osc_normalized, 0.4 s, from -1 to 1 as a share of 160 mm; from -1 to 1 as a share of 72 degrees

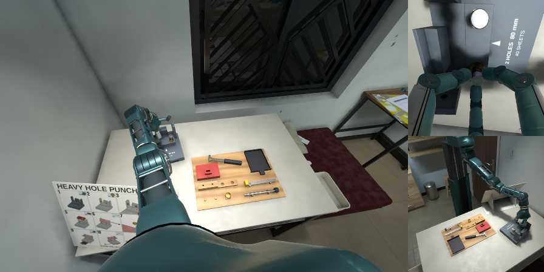R 700 -44 107, 0 1 -100, -80 60 0, 20, tips 0 -17 152, 17 10 152, -16 9 152. Base. Head -26 50. Camera 99 -34 775, 57 -29 -77, -44 -90 0

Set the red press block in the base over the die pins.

[0.015, -0.055, 0.274, 0.060, -0.032, -0.081, 0.56, 0.000, -0.035, 0.005, 0.018, 0.013, 0.007, -0.030, 0.015, 0.004, 0.000, 0.000, 0.000, 0.000, 0.000]
